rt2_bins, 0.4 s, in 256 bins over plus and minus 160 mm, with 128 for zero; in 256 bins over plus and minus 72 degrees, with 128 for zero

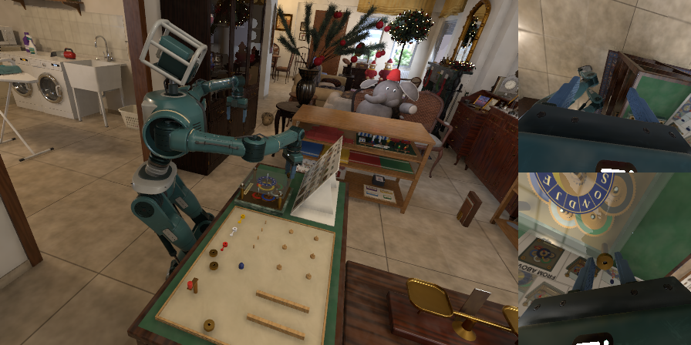R 563 -43 107, 1 2 -100, -33 94 1, 36. L 299 360 240, 0 0 -100, 92 -38 0, 86. Base. Camera 281 -1164 714, 10 88 -47, 99 -7 9

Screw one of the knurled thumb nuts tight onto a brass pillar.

0 128 128 128 128 128 124 255 128 128 128 128 128 128 56 128 128 128
